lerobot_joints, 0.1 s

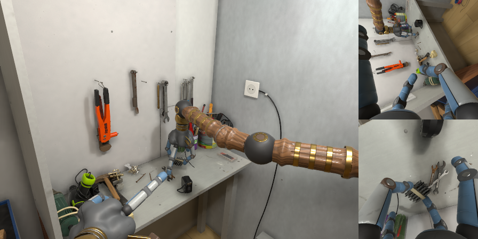R joints -28 83 71 38 -69 -91 -33, 932 -82 60, 7 1 -100, 90 43 7, 42, tips 0 -31 178, 117 0 176, 0 31 177, -118 0 176. L joints 77 39 -37 126 87 -92 20, 601 409 250, 68 -59 -44, -68 -27 -69, 15, tips 0 17 179, 146 0 157, 0 -17 179, -141 0 162. Torso joints 135. Camera 144 607 694, 70 -61 -37, -65 -76 2
{"right_j1.pos": -27.6, "right_j2.pos": 82.9, "right_j3.pos": 71.3, "right_j4.pos": 37.7, "right_j5.pos": -69.4, "right_j6.pos": -91.3, "right_j7.pos": -33.3, "right_grip.pos": 21, "right_thumb_x.pos": 0.0, "right_thumb_y.pos": -30.7, "right_thumb_z.pos": 178.0, "right_index_x.pos": 116.8, "right_index_y.pos": 0.1, "right_index_z.pos": 176.1, "right_middle_x.pos": -0.4, "right_middle_y.pos": 30.6, "right_middle_z.pos": 177.4, "right_ring_x.pos": -117.6, "right_ring_y.pos": -0.2, "right_ring_z.pos": 176.3, "left_j1.pos": 77.1, "left_j2.pos": 38.9, "left_j3.pos": -37.2, "left_j4.pos": 126.0, "left_j5.pos": 86.7, "left_j6.pos": -92.4, "left_j7.pos": 19.6, "left_grip.pos": 8, "left_thumb_x.pos": 0.0, "left_thumb_y.pos": 17.4, "left_thumb_z.pos": 179.1, "left_index_x.pos": 146.0, "left_index_y.pos": 0.0, "left_index_z.pos": 157.3, "left_middle_x.pos": 0.0, "left_middle_y.pos": -17.4, "left_middle_z.pos": 179.0, "left_ring_x.pos": -141.5, "left_ring_y.pos": 0.1, "left_ring_z.pos": 161.6, "t1.pos": 134.8}

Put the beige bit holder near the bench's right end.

{"right_j1.pos": -27.7, "right_j2.pos": 82.8, "right_j3.pos": 71.4, "right_j4.pos": 38.5, "right_j5.pos": -69.3, "right_j6.pos": -91.6, "right_j7.pos": -33.2, "right_grip.pos": 14, "right_thumb_x.pos": 0.0, "right_thumb_y.pos": -17.0, "right_thumb_z.pos": 171.4, "right_index_x.pos": 115.1, "right_index_y.pos": 0.1, "right_index_z.pos": 176.9, "right_middle_x.pos": -0.3, "right_middle_y.pos": 11.8, "right_middle_z.pos": 168.4, "right_ring_x.pos": -115.3, "right_ring_y.pos": -0.2, "right_ring_z.pos": 177.0, "left_j1.pos": 77.1, "left_j2.pos": 38.9, "left_j3.pos": -37.2, "left_j4.pos": 126.0, "left_j5.pos": 86.7, "left_j6.pos": -92.4, "left_j7.pos": 19.6, "left_grip.pos": 8, "left_thumb_x.pos": 0.0, "left_thumb_y.pos": 17.2, "left_thumb_z.pos": 179.1, "left_index_x.pos": 145.6, "left_index_y.pos": 0.0, "left_index_z.pos": 157.8, "left_middle_x.pos": 0.0, "left_middle_y.pos": -17.7, "left_middle_z.pos": 179.1, "left_ring_x.pos": -145.4, "left_ring_y.pos": 0.1, "left_ring_z.pos": 157.6, "t1.pos": 134.9}
